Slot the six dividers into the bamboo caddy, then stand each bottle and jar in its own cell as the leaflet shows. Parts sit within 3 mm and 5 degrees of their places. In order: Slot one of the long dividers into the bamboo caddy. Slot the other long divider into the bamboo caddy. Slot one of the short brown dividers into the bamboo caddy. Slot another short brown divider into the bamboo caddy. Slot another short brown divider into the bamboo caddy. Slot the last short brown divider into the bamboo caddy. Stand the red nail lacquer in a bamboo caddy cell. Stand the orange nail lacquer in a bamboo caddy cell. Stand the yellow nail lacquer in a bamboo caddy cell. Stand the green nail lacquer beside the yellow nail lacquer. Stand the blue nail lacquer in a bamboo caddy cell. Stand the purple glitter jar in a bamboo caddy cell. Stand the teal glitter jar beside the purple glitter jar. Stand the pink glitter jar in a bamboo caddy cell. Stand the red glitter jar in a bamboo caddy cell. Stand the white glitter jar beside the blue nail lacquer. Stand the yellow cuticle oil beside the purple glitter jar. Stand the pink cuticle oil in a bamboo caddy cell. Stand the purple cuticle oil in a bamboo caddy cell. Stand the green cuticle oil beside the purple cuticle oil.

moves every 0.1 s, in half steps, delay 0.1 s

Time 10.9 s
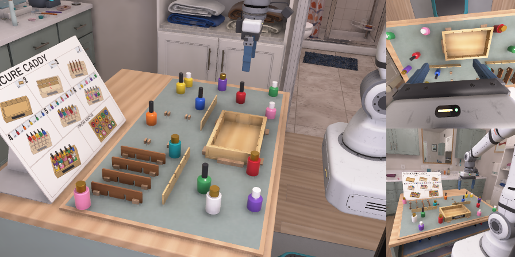C530 R546597509501600500474500403110e627504481

hold
hold
hold
R484506477500488500460 B500500500
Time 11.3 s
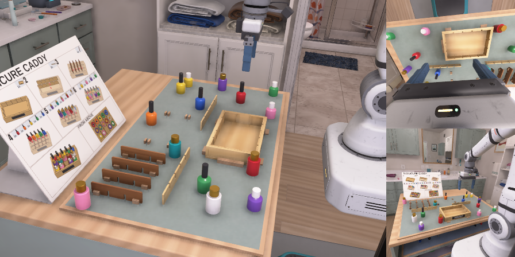C530 R546596509501600500474500403110e627504481

R469510456500474500460
R458512444500466500460
R456512440500462500460
R454512439500462500460
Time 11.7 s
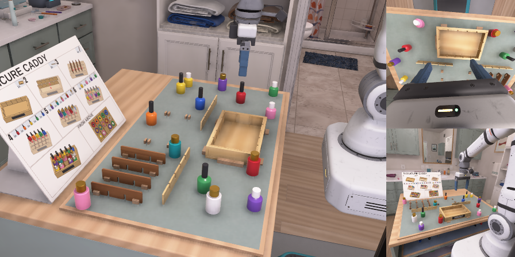C530 R540598500501600500492500400091e624504482

R454512436499462502460
R453512437499462502460
R455512437499462502460
R455512437500462500464
